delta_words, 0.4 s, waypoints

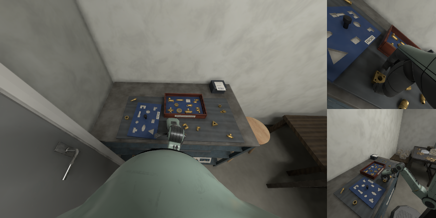R 45 711 347, 0 100 3, 6 -3 100, 18, tips 20 30 149, 20 82 150, 8 52 89, -13 49 80. Base. Camera 1544, 0 80 60, 100 0 0

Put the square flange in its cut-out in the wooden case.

R right 0 close 16t501516496i502485496m500500496r500500497 B500500500
